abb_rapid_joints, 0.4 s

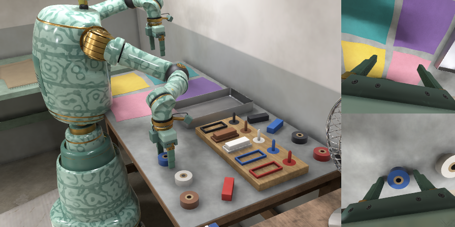R joints 74 21 101 109 73 120 8, 183 -617 16, -1 -1 -100, 0 -100 1, 80. L joints 115 7 -88 102 -112 110 -120, 411 -37 201, 0 0 -100, 0 -100 0, 110. Torso joints 253. Base. Camera -167 -1555 689, 34 83 -45, 91 -41 -8
T_ROB_R: MoveAbsJ [74.4,20.9,100.6,108.7,73.2,120.5,8.4], vmax, fine, tool0;
T_ROB_R: g_MoveTo 80.2;
T_ROB_L: MoveAbsJ [114.7,7.3,-88.5,102.2,-112.5,110.0,-120.3], vmax, fine, tool0;
T_ROB_L: g_MoveTo 110.0;
Set_torso [253.1];
Set_base [0.0,0.0,0.0];

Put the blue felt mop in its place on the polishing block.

T_ROB_R: MoveAbsJ [74.4,20.9,100.5,108.6,73.1,120.5,8.5], vmax, fine, tool0;
T_ROB_R: g_MoveTo 73.2;
